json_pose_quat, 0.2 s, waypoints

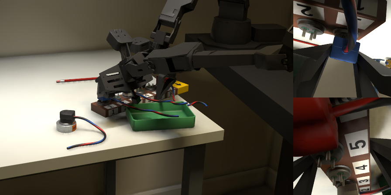R 411 -184 15, 27 14 -95, -50 87 -1, 60. L 543 -116 51, 44 -68 -58, 86 51 5, 27. Camera 698 930 451, -23 -90 -36, -97 23 3
{"right": {"position": [0.411, -0.184, 0.015], "rotation": [0.153, -0.255, 0.954, 0.034], "gripper": 0.060}, "left": {"position": [0.543, -0.116, 0.051], "rotation": [0.409, 0.450, 0.767, -0.205], "gripper": 0.027}}

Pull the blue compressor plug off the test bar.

{"right": {"rotation": [0.153, -0.254, 0.954, 0.034], "gripper": 0.055}, "left": {"position": [0.544, -0.116, 0.055], "rotation": [0.400, 0.435, 0.772, -0.232], "gripper": 0.023}}
